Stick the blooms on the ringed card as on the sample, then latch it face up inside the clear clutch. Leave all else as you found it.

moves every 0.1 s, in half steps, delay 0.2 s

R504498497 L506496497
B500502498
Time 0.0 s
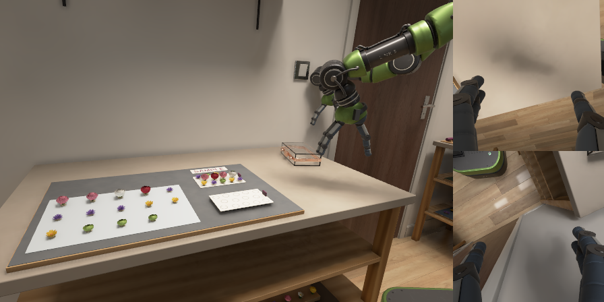C516 R630553582500600500400500500126t500425646i512574647m488574647e678480527 L594553448500600500600500500126t500575645i512426647m488426647e643450418

B501507492
R501496498 B503514484
B505521476
B507529468
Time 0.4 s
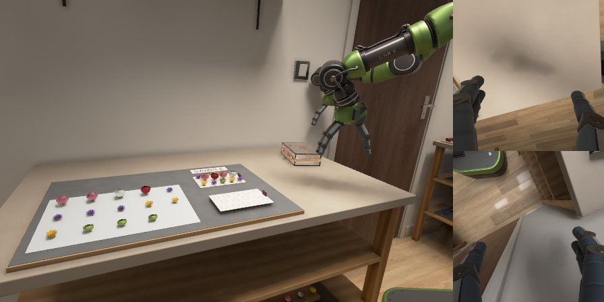C516 R632553582500600500400500502126t500425646i512574647m488574647e678480526 L594553449500600500600500498126t500575645i512426647m488426647e643450418

B508535460
B510541453
B511547447
B513552441
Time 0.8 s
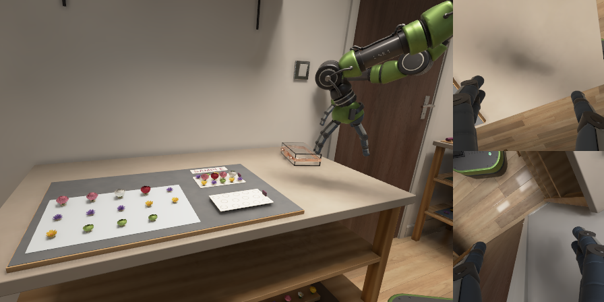C516 R644553579500600500401500512126t500425646i512574647m488574647e683480520 L592553450500600500599500488126t500575645i512426647m488426647e638450415

R502498496 B514556435
B516560431
B517564427
B518567423
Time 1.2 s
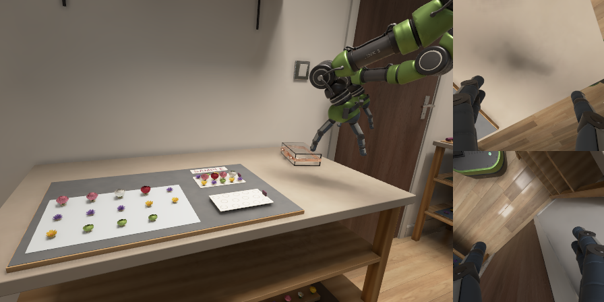C516 R664553571500600500404500529126t500425646i512574647m488574647e692480507 L590553454500600500596500471126t500575645i512426647m488426647e629450410

B519570420
B519571419
B520572418
B520571417
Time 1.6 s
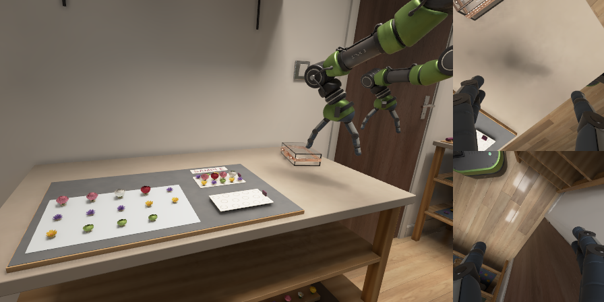C516 R686553555500600500414500550126t500425646i512574647m488574647e699480487 L588553458500600500587500450126t500575645i512426647m488426647e616450407

B520571418
B519569420
B518568422
B517565425
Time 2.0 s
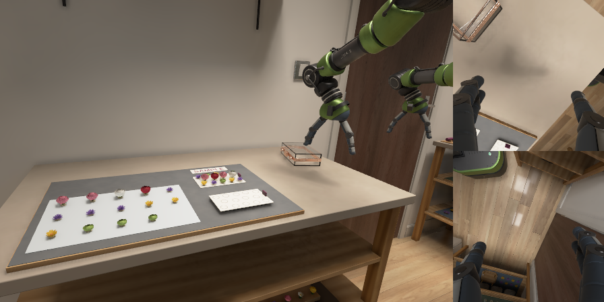C516 R706553534500600500428500570126t500425646i512574647m488574647e702480465 L586553463500600500572500431126t500575645i512426647m488426647e602450407

B516561429
B515557434
B513553439
B512548445
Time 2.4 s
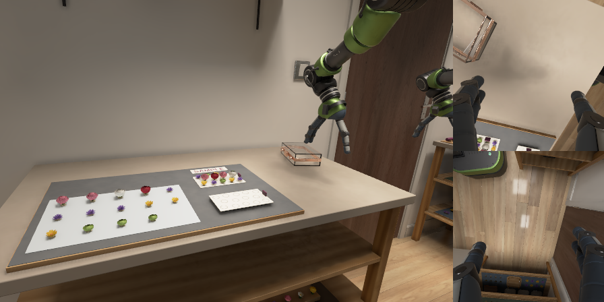C516 R718552511500600500445500583126t500425646i512574647m488574647e699480444 L587553468500600500555500417126t500575645i512426647m488426647e590450410

B510542452
B508536459
B506530466
B505524473
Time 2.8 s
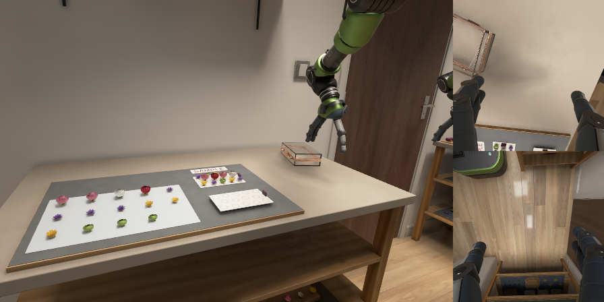C516 R724553494500600500459500591126t500425646i512574647m488574647e695480429 L587553471500600500542500409126t500575645i512426647m488426647e581450414

B504516481
B502509490
hold
hold
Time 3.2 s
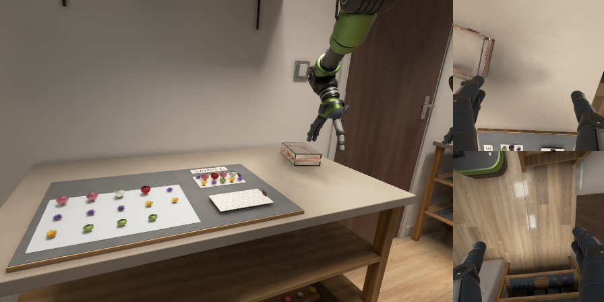C516 R726552485500600500465500594126t500425646i512574647m488574647e692480422 L588553473500600500535500406126t500575645i512426647m488426647e577450416

hold
hold
hold
hold
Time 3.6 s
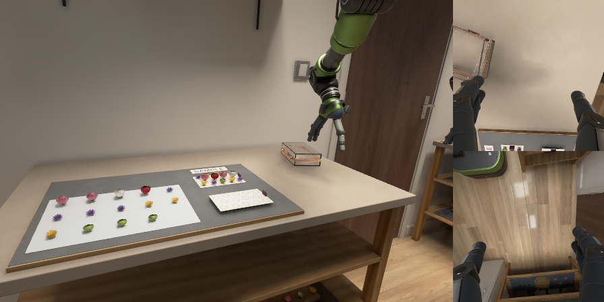C516 R727553485500600500465500594126t500425646i512574647m488574647e691480422 L589553473500600500535500406126t500575645i512426647m488426647e577450416

hold
hold
hold
R472486514504482502500t500503500i500497500m500497500
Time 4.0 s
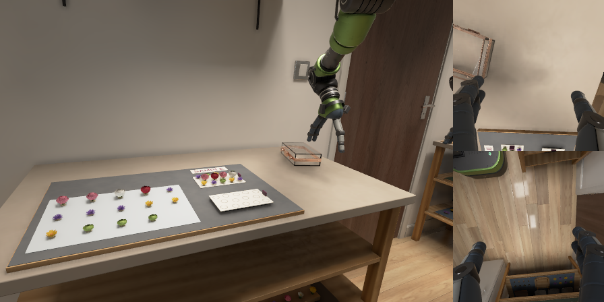C516 R726553485500600500465500594126t500425646i512574647m488574647e691480422 L588553473500600500535500406126t500575645i512426647m488426647e577450416

R439472533508464506500t500504501i500497501m500497501
R399456553510440510500t500514504i500489503m500489503
R374444557511424513500t500503501i500498501m500498501
R357436555512414511500t500512503i500491502m500491502
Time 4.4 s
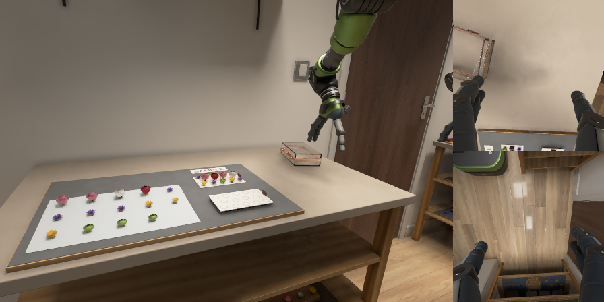C516 R721550489498600502454497589126t500428646i512571647m488571647e689480421 L588553473500600500535500406126t500575645i512426647m488426647e577450416

R348432546510410510500t500498499i500502499m500502499
R346428533510408507500t500507501i500495501m500495501
R344426521506406506500t500495498i500504499m500504499
R344422507505402503500t500493497i500505498m500505498
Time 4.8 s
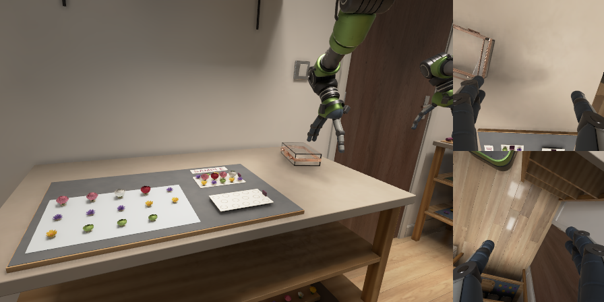C516 R697540499490599505418489556112t500436648i512565649m488565649e680483419 L588553473500600500535500406126t500575645i512426647m488426647e577450416

R344420494505400498500
R348416480505400496500i500503498m500503498
R351412468505398491500
R358410456505398487500
